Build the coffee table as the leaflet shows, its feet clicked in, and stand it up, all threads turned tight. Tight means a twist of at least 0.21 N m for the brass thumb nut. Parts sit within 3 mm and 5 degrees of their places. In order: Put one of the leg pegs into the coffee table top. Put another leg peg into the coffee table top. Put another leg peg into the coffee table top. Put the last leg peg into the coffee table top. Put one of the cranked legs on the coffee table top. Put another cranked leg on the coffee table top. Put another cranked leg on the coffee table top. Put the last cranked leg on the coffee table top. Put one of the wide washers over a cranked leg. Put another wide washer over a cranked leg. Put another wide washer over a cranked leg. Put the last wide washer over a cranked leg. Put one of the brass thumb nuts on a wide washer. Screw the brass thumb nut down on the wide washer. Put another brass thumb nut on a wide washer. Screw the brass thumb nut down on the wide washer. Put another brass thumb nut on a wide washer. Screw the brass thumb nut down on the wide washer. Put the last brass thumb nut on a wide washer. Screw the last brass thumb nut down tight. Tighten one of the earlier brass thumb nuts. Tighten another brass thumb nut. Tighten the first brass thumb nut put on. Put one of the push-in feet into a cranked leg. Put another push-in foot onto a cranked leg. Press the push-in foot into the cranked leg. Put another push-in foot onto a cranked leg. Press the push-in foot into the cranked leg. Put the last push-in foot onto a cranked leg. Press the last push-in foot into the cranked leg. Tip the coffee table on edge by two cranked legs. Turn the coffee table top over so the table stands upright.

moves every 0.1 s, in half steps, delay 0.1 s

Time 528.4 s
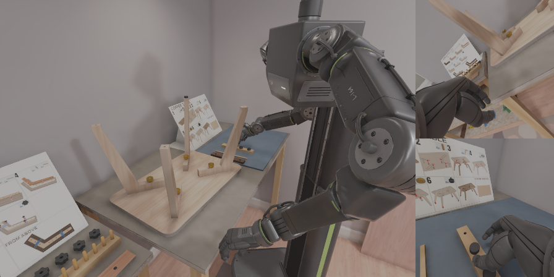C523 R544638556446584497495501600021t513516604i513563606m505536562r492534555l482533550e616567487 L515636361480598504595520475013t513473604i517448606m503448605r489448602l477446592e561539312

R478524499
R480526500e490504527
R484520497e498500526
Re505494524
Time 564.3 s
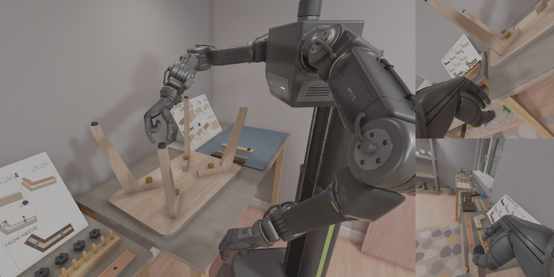C523 R466560392516590460407500463018t513518604i513560605m505537562r492534556l482533549e490515490 L515636361480598504595520475013t513473604i517448606m503448605r489448602l477446592e561539312

Rt500505500i500495500
hold
Rt500504500i500495500
Rt499504500i500495500
Rt499504500i500495500
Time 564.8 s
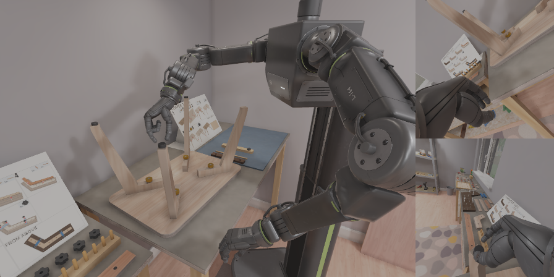C523 R466560392516590460407500463010t513523604i513554605m505537562r492534556l482533550e490515490 L515636361480598504595520475013t513473604i517448606m503448605r489448602l477446592e561539312

Rt499504500i500495500
Rt500504500i500494500
Rt500504500i500494500
Rt500505500i501494500
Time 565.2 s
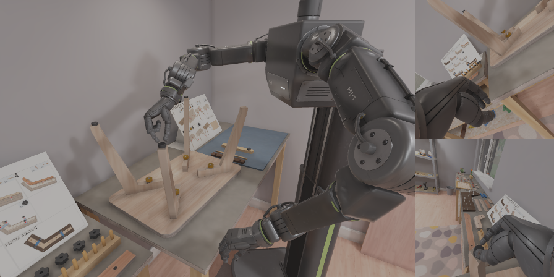C523 R466560392516590460407500463002t512528604i513548606m505537562r492534556l482533550e490515490 L515636361480598504595520475013t513473604i517448606m503448605r489448602l477446592e561539312

Rt500505500i501495499
Rt500505500
Rt500505500
Rt500503499i500497499
